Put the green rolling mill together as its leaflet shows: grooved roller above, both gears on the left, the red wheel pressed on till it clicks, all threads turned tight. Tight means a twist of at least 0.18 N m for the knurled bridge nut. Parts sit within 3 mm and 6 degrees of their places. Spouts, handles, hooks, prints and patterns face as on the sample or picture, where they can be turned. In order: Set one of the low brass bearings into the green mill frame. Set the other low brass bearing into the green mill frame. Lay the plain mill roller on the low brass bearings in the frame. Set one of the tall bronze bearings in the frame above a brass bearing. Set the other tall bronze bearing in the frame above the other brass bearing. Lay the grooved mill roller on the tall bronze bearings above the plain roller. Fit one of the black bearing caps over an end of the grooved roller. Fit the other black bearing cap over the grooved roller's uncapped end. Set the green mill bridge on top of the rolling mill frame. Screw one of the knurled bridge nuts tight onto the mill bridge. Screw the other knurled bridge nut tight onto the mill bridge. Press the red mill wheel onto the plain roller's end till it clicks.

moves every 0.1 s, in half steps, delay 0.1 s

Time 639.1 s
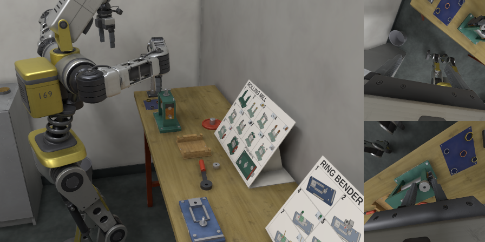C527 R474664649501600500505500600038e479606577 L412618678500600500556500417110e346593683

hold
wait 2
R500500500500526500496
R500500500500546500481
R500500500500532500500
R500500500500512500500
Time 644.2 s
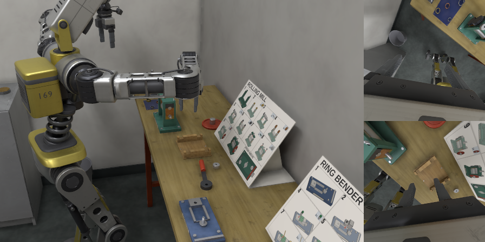C527 R510663587501600500596499472048e504604515 L412618678500600500556500417110e346593683

R530516447500536500500e495500456
R532516446500538500500
R532514446500538500500
R531516445500538500500
R533518442500536500500
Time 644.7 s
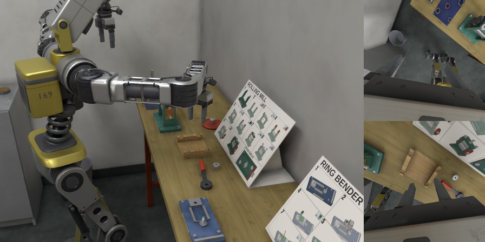C527 R519667572501600500580500440048e502605502 L412618678500600500556500417110e346593683

R535520441500536500500
R536524441500538500500
R536528439498538501500
R537534437498538501500
R539540436500536500500
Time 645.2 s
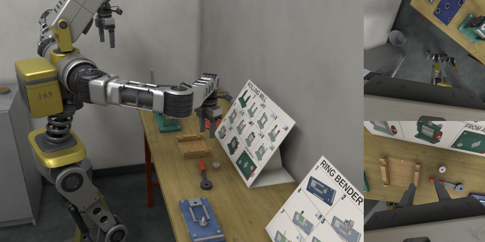C527 R528674555500600500553500415048e498609490 L412618678500600500556500417110e346593683

R536556439500534500500
R531570445500532500500
R521566465500520500500
R508550485e501510504
R501526498e501502504
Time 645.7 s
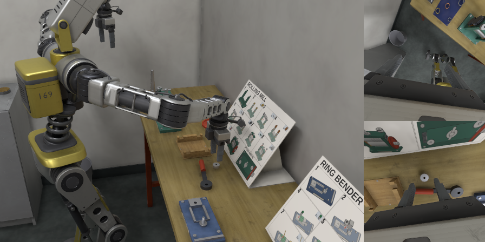C527 R535691543499600500533500406048e496613487 L412618678500600500556500417110e346593683

Re500498500
hold
hold
R500500500
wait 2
R501518502
